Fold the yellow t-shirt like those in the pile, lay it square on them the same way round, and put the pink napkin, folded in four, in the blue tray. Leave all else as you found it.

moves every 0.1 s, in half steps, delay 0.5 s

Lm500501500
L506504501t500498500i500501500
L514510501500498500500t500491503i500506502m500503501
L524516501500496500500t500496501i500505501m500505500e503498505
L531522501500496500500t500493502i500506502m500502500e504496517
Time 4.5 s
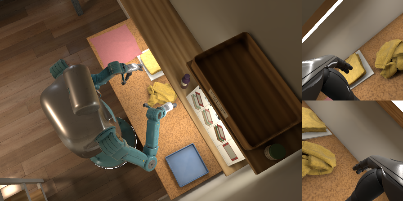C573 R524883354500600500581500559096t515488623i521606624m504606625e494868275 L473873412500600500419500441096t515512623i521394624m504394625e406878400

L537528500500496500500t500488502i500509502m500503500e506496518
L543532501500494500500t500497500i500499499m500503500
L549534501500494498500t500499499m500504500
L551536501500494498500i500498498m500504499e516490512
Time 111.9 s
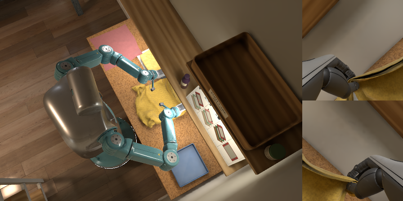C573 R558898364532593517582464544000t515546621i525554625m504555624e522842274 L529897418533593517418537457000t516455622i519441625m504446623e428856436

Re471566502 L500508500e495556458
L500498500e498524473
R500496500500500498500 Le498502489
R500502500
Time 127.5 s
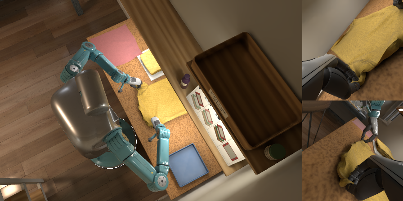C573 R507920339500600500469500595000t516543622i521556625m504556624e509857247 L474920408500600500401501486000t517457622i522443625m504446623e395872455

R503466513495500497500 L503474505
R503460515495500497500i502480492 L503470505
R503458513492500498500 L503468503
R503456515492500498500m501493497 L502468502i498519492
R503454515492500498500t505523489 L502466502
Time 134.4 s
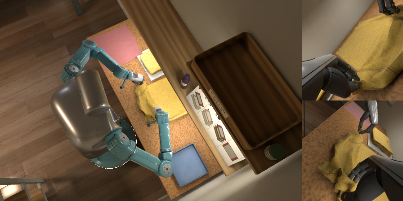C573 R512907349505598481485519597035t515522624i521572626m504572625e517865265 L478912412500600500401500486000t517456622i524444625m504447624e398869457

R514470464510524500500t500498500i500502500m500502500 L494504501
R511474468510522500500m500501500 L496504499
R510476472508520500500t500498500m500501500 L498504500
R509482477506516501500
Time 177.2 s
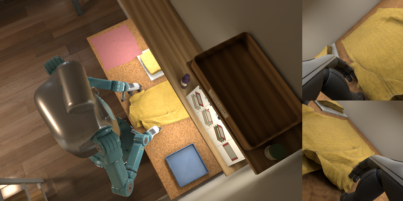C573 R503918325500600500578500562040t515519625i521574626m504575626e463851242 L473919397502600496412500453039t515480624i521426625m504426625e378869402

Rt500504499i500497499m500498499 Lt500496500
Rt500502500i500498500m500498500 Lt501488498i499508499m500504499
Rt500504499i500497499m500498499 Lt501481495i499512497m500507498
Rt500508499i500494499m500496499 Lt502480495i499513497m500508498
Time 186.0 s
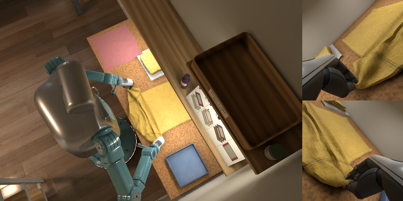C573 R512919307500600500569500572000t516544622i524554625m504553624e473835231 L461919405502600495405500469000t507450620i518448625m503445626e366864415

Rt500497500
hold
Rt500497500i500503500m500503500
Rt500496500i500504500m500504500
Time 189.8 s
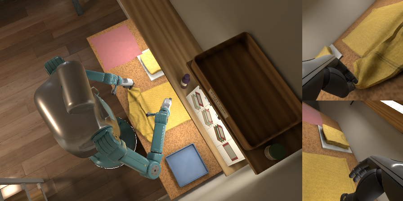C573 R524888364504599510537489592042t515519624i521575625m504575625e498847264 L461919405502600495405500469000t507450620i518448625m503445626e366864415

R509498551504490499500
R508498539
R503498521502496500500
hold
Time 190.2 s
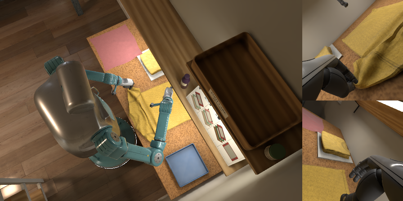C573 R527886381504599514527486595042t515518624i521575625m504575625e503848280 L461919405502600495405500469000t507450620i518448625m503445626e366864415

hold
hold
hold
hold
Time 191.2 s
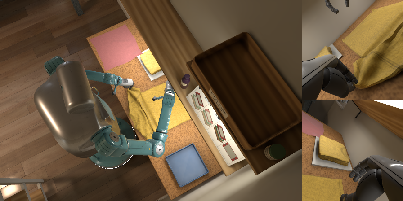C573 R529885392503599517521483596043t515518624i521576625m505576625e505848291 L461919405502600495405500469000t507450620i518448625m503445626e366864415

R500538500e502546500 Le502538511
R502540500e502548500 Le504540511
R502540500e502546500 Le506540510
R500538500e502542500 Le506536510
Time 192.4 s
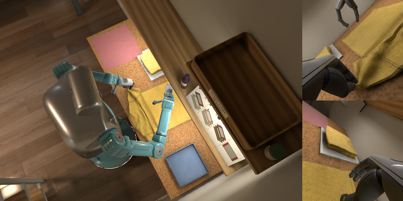C573 R529905392503599517521483596043t515518624i521576625m505576625e505870291 L461919405502600495405500469000t507450620i518448625m503445626e368881421

R503504513498498498500i500499500
R506506528497494495500i500501500
R509508541493490494500t501504500i500498500m500498500
R513510550491488494500t500501500i500499500m500499500
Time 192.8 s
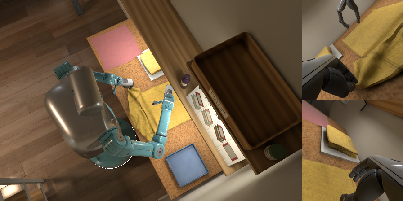C573 R529907392503599517521483596043t515518624i521576625m505576625e505872291 L461919405502600495405500469000t507450620i518448625m503445626e368883421

R514512558491488494500t500503500i500498500
R515512561492486492500t500499500m500499500
R515514561492486492500
R516514559493486492500t500499500i500501500m499500500
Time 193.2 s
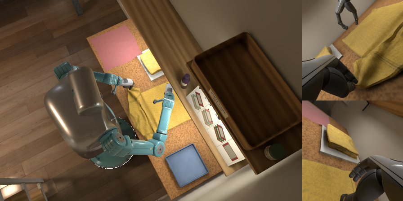C573 R530908396505599515517484597043t515518624i521576625m505576625e506871295 L461919405502600495405500469000t507450620i518448625m503445626e368883421

R513514550493488492500i500500501m499500500
R512514539493490494500
R510518529495494497500i500499500
R508524518498496498500
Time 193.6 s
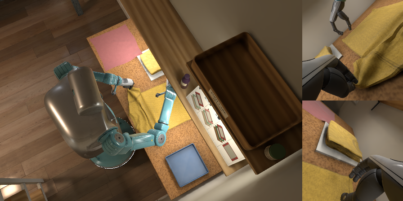C573 R533910407509599509507490599040t515520624i521574625m505575625e507867309 L461919405502600495405500469000t507450620i518448625m503445626e368883421

R506526511498496498500
R507526508498496498500
R503522507
R501520504500498498500
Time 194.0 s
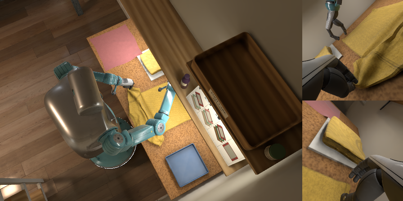C573 R536913417512599505499495600040t515519624i521575626m504575625e507861323 L461919405502600495405500469000t507450620i518448625m503445626e368883421

hold
R502504500
Rt500502500
hold
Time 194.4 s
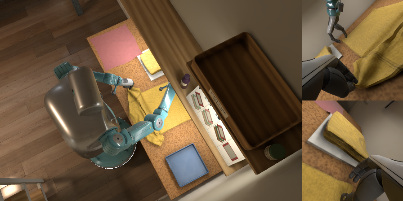C573 R537919420513599504496497600040t515519624i521574625m504575625e504859330 L461919405502600495405500469000t507450620i518448625m503445626e368883421

Rt500503500i500498500m501497500
Rm501499500
Rt500512498i500493499m500496499
R500504500500500500500t500504500i500499500m500498500
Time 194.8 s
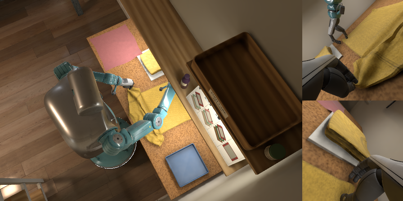C573 R538920420514599504495496600041t515518624i521574625m504575625e503858332 L461919405502600495405500469000t507450620i518448625m503445626e368883421

Rt500509499i500496499m500497499
R500504500t500499501i500502501m500500501
Rt500504500i500498500m500499500
Rt500500501i500500501
Rt500505499i500497499m500498499
Rt501514497i500492498m500495499
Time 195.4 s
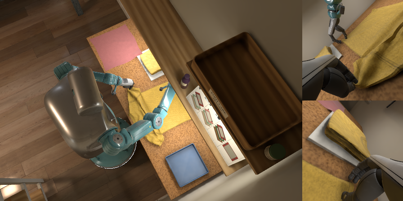C573 R538920420514599504495497600033t515523624i521570625m504571625e504858332 L461919405502600495405500469000t507450620i518448625m503445626e368883421

Rt500505500i500497500m500496500
Rt501505499i500499500m500500501
Rt500496501i500503501m500500501
Rt501503500i500499500m500499500
Rt501511498i500493499m500496499
Rt502517495i500489497m500494498
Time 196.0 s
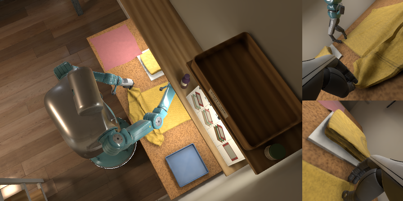C573 R538920420514599504495497600023t515528623i521565624m504567624e503858332 L461919405502600495405500469000t507450620i518448625m503445626e368883421

Rt502515496
Rt501512496i500492498m500494499
Rt500505498i500496499
Rt501513495i499491497m500495499
Rt501514494i499489496m500495498
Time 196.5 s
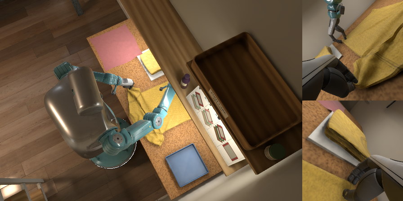C573 R538920420514599504495497600020t515530624i521564625m504566625e503858332 L461919405502600495405500469000t507450620i518448625m503445626e368883421

Rt502516493i499488495m500495498
Rt502516493i500486495m500495498
Rt502517493
hold
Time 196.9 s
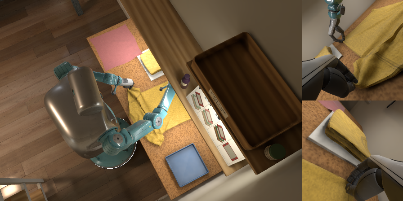C573 R538920420514599504495497600001t516542621i521557623m504559623e503858332 L461919405502600495405500469000t507450620i518448625m503445626e368883421

R500502498t501518492i498485494m501496499
Rt501518492i498484494
Rt501516493i498486495m500497500
R500502500t501518492i498485494m500496499
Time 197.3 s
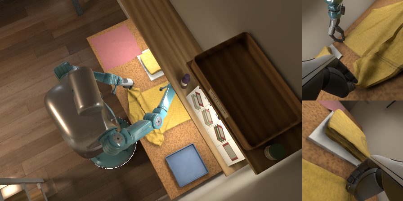C573 R538920420514599504495497600000t516543621i521557623m504556622e503858332 L461919405502600495405500469000t507450620i518448625m503445626e368883421

Rt501520491i498483493
Rm500496498
hold
Rt502521490m500495498
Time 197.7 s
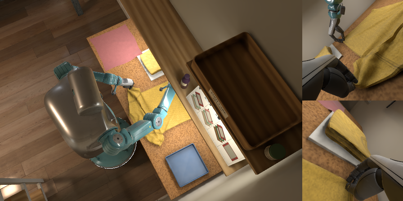C573 R538920420514599504495496600000t517543622i522557624m505554622e503859332 L461919405502600495405500469000t507450620i518448625m503445626e368883421

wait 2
R502502502500500498500i497482492
R505500505503500495500 L502500500
R510498510507502489500m501495498 L503500503
R511496513507502487500
R511494515507502485500t501517493i497485494m500496499 L504500501
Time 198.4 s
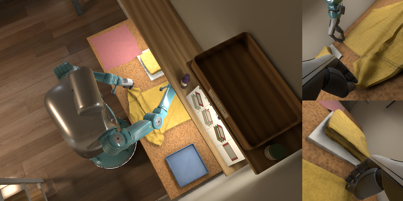C573 R538920420514599504495496600000t516544622i523556625m504553623e503858332 L461919405502600495405500469000t507450620i518448625m503445626e368883421

R513494515507500485500t500510496i497490496m500499500 L504502501
R513494515507500485500t500507498i497492497m500500501 L504502501
R511494513507500487500 L503500503
R508494510507500489500i499491497m500499500
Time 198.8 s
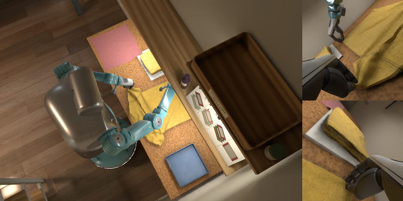C573 R539920422519598507496494600000t517543622i523556625m504552623e503859332 L462919406502600495405500469000t507450620i518448625m503445626e368883421

R507496508506502491500 L502500500
R505498505
Rm500498499
hold
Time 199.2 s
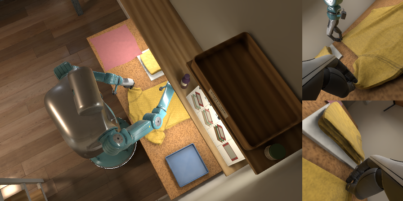C573 R542919425529595512495489599000t515543622i521556625m504553624e503859332 L463919406502600495405500469000t507450620i518448625m503445626e369883421

hold
hold
hold
hold
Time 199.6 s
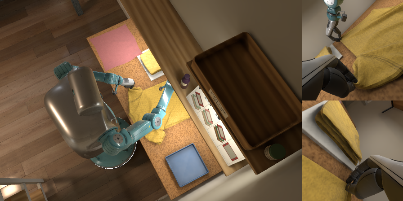C573 R544918426534593515495486599000t515542623i521556625m504553624e502860332 L463919406502600495405500469000t507450620i518448625m503445626e370883421

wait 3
Le505490524
Le511476552
Le518466566
Le522464566
Le525462561
Le526460557
Le530458552
Le530458548
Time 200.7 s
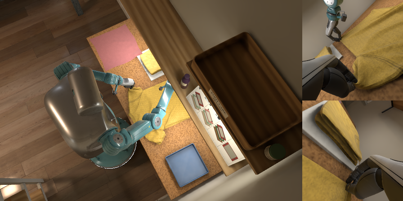C573 R544918426534593515495486599000t515542623i521556625m504553624e502860332 L463919406502600496405500469000t507450620i518448625m503445626e371881426

Le531458544
R500498500 L500496500e531464536
R500492498 L502484498e522476521
R501488496502500500500 L503472495502502500500e516488510
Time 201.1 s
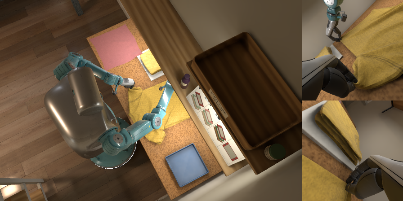C573 R544918426534593515495486599000t515542623i521556625m504553624e502860332 L463919406502600496405500469000t507450620i518448625m503445626e376873439

R503484495 L505464489
R504482493504500501500 L505460487502502502500
R504480493 L510456484502502502500
R505480489504500501500 L511456480504502501500
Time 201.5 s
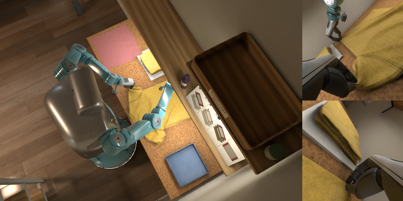C573 R544918426534593515495486599000t515542623i521556625m504553624e502860332 L463919406502600496405500469000t507450620i518448625m503445626e382865448

R507478487504500499500 L514454474504502501500
R505478485504500499500 L517454469504504501500
R508480483504500501500 L518456465e558502486
R508482481504500501500 L521460460504502501500e569496487
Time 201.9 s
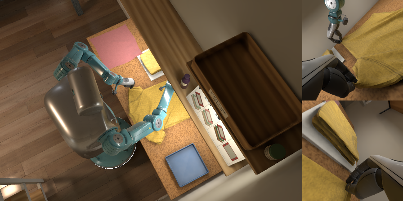C573 R544914425534593516495484599000t515542623i521556625m504553624e503861329 L464912404501600497405500470000t507450620i518448625m503445626e386863449

R511484480504500501500 L525464454504502501500e572496479
R511486476506500499500 L525468450504504501500e572502469
R512488474506498499500 L526474446
R512492472504500501500 L529480443504502501500
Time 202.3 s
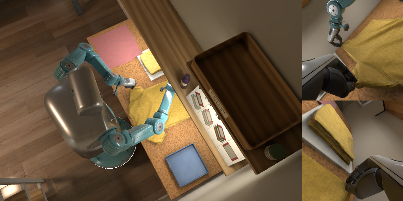C573 R545910423534592519495482598000t515542623i521556625m504553624e506862324 L467902399500600499404500472000t507450620i518448625m503445626e394864448

R514494472504500501500 L531488441504502501500
R512500472506500501500 L532496439504504501500
R515502470506500501500 L532502439504504501500
R515506470506500501500 L532508439504504501500e549500447
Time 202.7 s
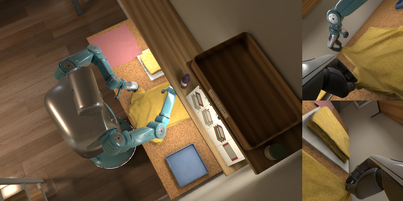C573 R547906419534592522495478597000t515542623i521556625m504553624e508863318 L471894390500600502403501474000t507450620i518448625m503445626e409864443

R512510472504500499500 L529516441504502501500e542498450
R512512472504500499500 L529522443504502501500
R512514474506500501500 L528528447504502501500
R511516476506500501500 L525530450502504500500
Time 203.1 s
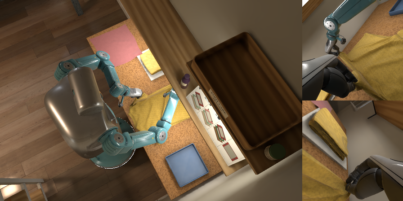C573 R550905413533591526495475597000t515542623i521556625m504553624e509864312 L478892378499600504403500476000t507450620i518448625m503445626e422866432

R511518480504500499500 L522532456502504500500
R508518481504500499500 L519536461502504498500
R506520483504500501500 L518536465504502499500
R508518483504500501500 L515536469504502501500
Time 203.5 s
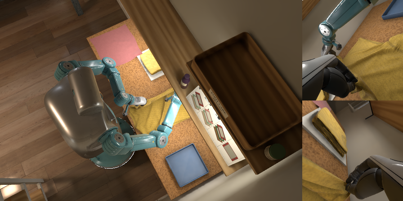C573 R553907407533590529495471596000t515542623i521556625m504553624e510866305 L484895365498600507403500478000t507450620i518448625m503445626e432866421

R507518487 L514536474
R505518489504500499500 L511536480502502500500
R504516493 L508532483
R504516493502500500500 L505530487502502500500
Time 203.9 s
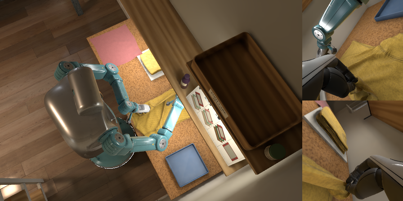C573 R555910403533589532495467594000t515542623i521556625m504553624e510867301 L489902356498600510402500480000t507450620i518448625m503445626e435867412

R503514497502500500500 L504528491502502500500e489514485
R500512498502500500500 L503522495e487516487
R500506500502500500500 L501512496500502500500e492510492
hold
